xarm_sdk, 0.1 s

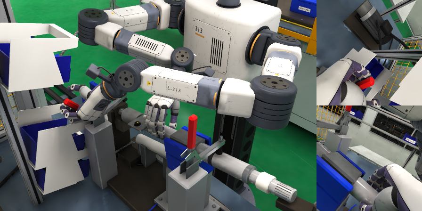R 448 120 244, 34 33 -88, 91 15 40, 36, tips 15 21 124, 21 74 126, 4 71 126, -13 67 122, -28 67 109. L 626 -82 342, 14 -97 -19, -59 -24 77, 39, tips 15 -19 125, 21 -73 125, 4 -74 125, -12 -75 122, -28 -81 109. Camera 947 631 882, -54 -59 -61, -73 68 -1
right.set_servo_cartesian([448.1, 120.4, 244.4, 155.7, -14.4, 105.6])
right.set_gripper_position(319)
right.move_thumb(15.0, 21.3, 124.2)
right.move_index(20.7, 74.0, 125.7)
right.move_middle(3.6, 70.7, 125.5)
right.move_ring(-12.9, 67.0, 121.9)
right.move_little(-27.6, 66.7, 109.4)
left.set_servo_cartesian([625.8, -82.4, 342.4, 103.7, -37.4, -0.1])
left.set_gripper_position(348)
left.move_thumb(14.9, -19.3, 124.6)
left.move_index(20.9, -73.1, 125.3)
left.move_middle(4.1, -74.2, 125.1)
left.move_ring(-12.5, -74.5, 121.8)
left.move_little(-27.8, -80.9, 108.9)

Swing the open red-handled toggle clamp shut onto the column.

right.set_servo_cartesian([445.8, 120.7, 243.4, 155.9, -14.4, 105.6])
right.set_gripper_position(189)
right.move_thumb(17.0, 43.9, 118.4)
right.move_index(20.9, 57.2, 122.4)
right.move_middle(3.9, 63.9, 123.6)
right.move_ring(-11.9, 62.3, 120.7)
right.move_little(-28.2, 66.7, 109.4)
left.set_servo_cartesian([607.4, -86.1, 365.8, 102.5, -39.9, -0.4])
left.set_gripper_position(347)
left.move_thumb(14.5, -19.1, 124.6)
left.move_index(20.9, -73.4, 125.2)
left.move_middle(4.1, -74.0, 125.0)
left.move_ring(-12.5, -74.0, 121.8)
left.move_little(-26.8, -73.9, 108.9)
